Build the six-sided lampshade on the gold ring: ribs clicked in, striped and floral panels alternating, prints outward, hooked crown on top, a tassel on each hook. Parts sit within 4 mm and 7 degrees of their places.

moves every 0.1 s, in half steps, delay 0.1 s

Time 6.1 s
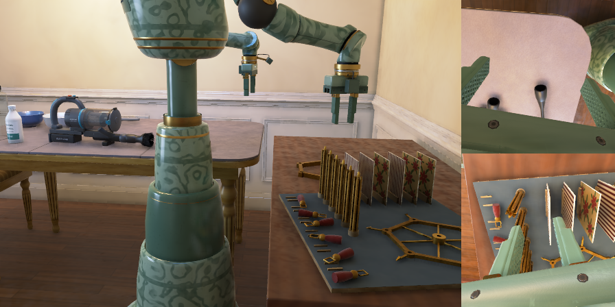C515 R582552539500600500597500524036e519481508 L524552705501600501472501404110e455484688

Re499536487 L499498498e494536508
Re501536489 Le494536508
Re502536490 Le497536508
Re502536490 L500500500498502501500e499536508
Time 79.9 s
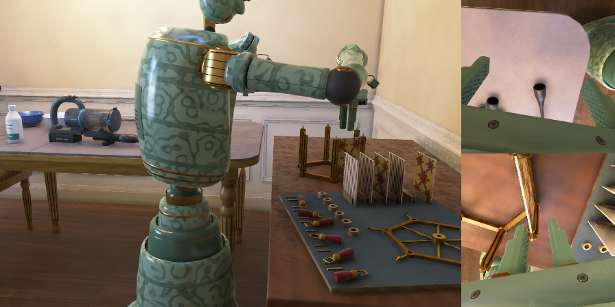C515 R597562572500600501557501418024e569524503 L524552705500600500472500404110e459518731

R506504388498428501500
R506504388497428500500
R506506388497428500500e448524434
R507506386498428501500e445522439
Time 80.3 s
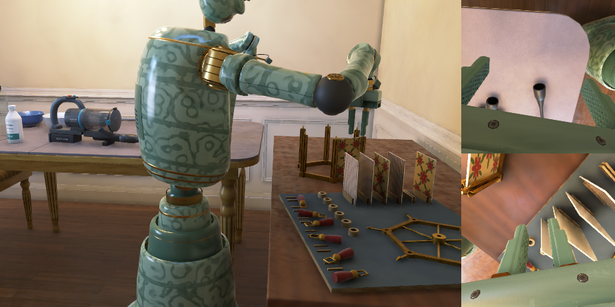C515 R598563548500600501591500458024e558529487 L524552705500600500472500404110e459518731

R506508397498432501500e451516450
R504508419499442498500e460514463
R504516444499458498500
R503526463
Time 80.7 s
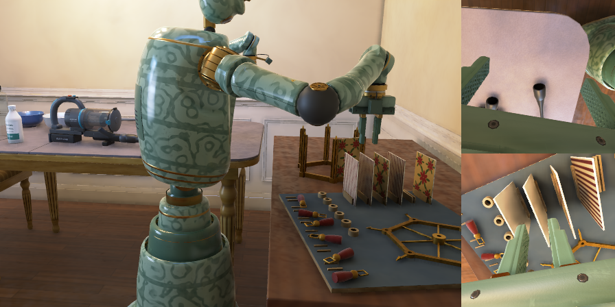C515 R599565528500600500600500503024e549532479 L524552705500600500472500404110e459518731

R501526480498496501500
R499514493
hold
hold
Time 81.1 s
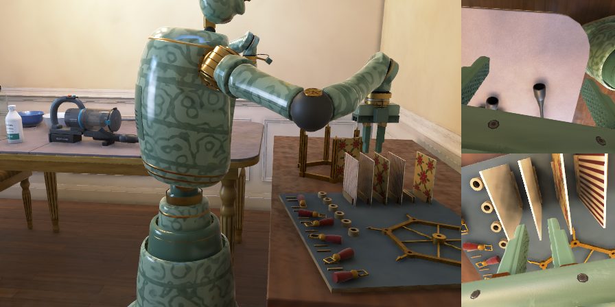C515 R600569524500600500600500508024e548534478 L524552705500600500472500404110e459518731

hold
R500514500
R500530500502498499500
R500544500
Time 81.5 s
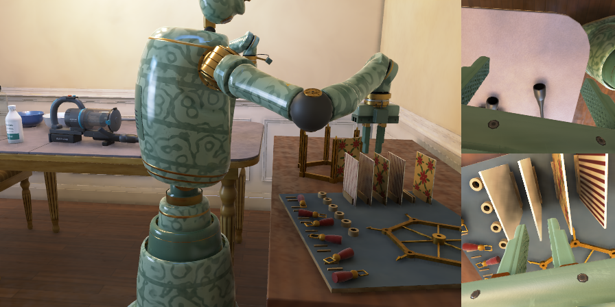C515 R600571525500600500600500508024e547535478 L524552705500600500472500404110e459518731

R499552498499500498500
R499548498
R498534501
R498516501
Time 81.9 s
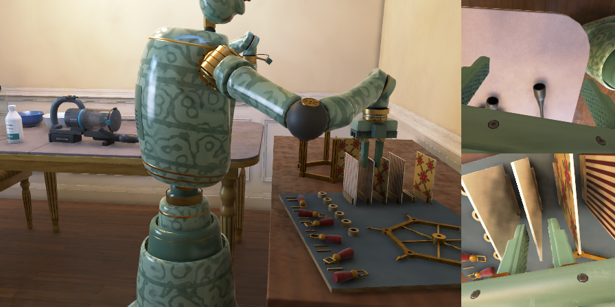C515 R600582524500600500600500508024e545540478 L524552705500600500472500404110e459518731

R500504500
hold
hold
R497500500500500500476
hold
